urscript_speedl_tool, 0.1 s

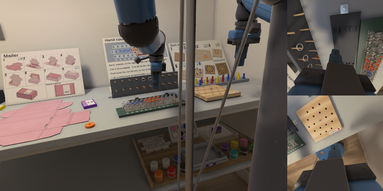R 374 87 649, 0 99 14, 100 0 -2, 2. L 44 186 782, -7 98 16, -3 16 -99, 1. Base. Camera 250, -2 28 96, 100 8 0

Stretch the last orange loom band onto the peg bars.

speedl(in_tool([0.000, 0.000, 0.000, 0.00, 0.00, 0.00]), a=5) # right
rq_move(239) # right
speedl(in_tool([-0.005, 0.052, -0.023, -0.42, 0.28, 0.18]), a=5) # left
rq_move(241) # left
set_base([0.000, 0.000, 0.00])
